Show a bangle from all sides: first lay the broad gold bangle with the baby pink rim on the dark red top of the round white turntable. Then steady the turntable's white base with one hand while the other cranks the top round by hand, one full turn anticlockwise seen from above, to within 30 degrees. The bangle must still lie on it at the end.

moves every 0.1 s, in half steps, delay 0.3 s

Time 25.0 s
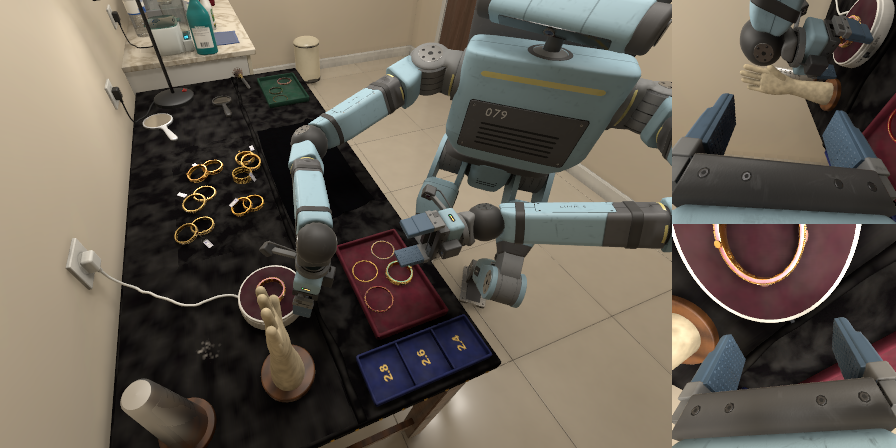C548 R488666344484599503518500598094e485633442 L535629349404505472503600508094e671595336

R485518502
R468504507500498500500
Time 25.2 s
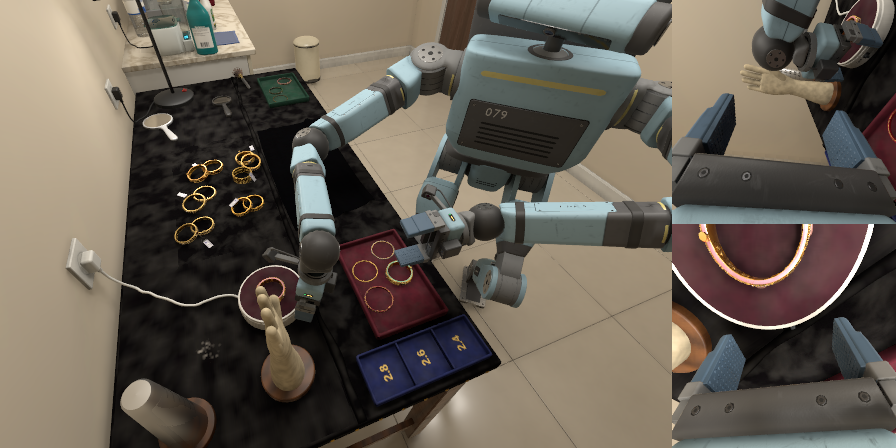C548 R488671344483598503518500598094e486635442 L535629349404505472503600508094e671595336

R452500511500494500500
R439500513500490500500
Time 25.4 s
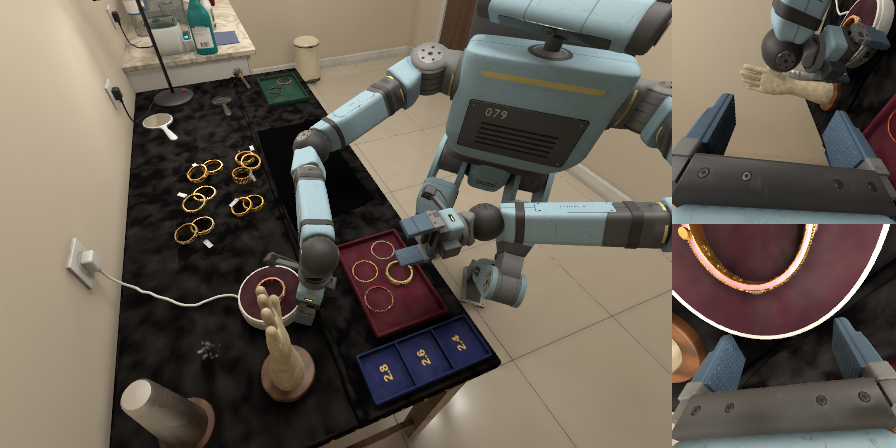C548 R487675345483598503518500598094e486637442 L535629349404505472503600508094e671595336

R432500513500486500500
R429500514500486500500
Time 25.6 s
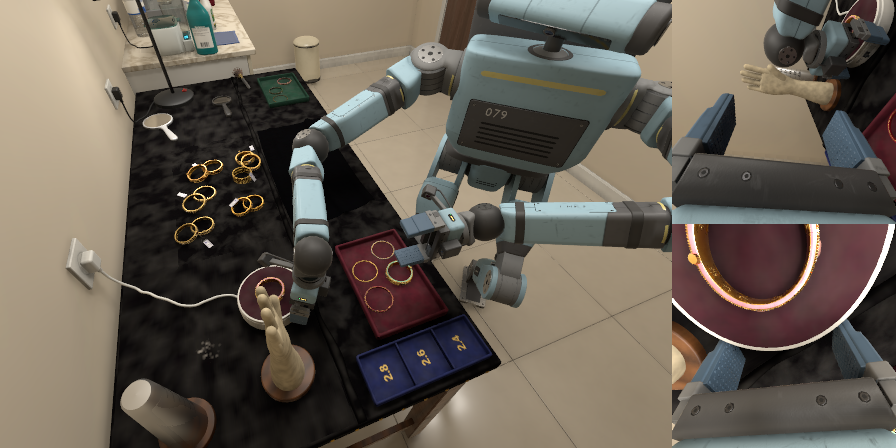C548 R483675345483598503516500599094e486636443 L535629349404505472503600508094e671595336

R429500514500486500500
R431500515500486500500e488482516
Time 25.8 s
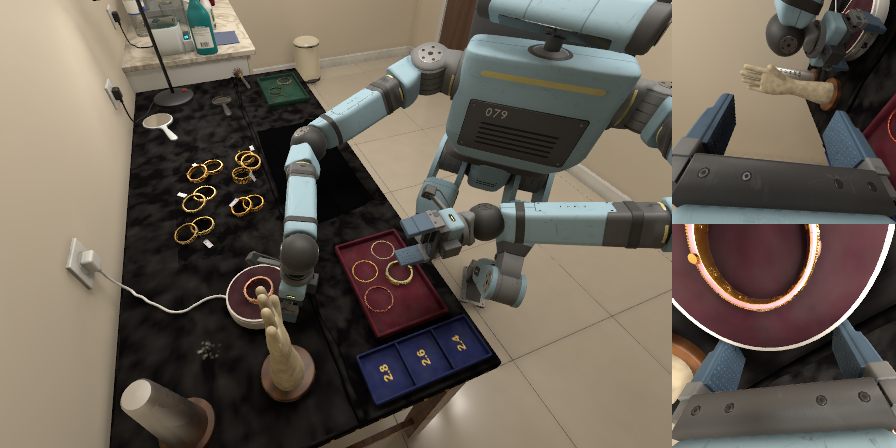C548 R474675347483598502510500600094e484635446 L535629349404505472503600508094e671595336

R434500514499488502500
R436500513499490502500
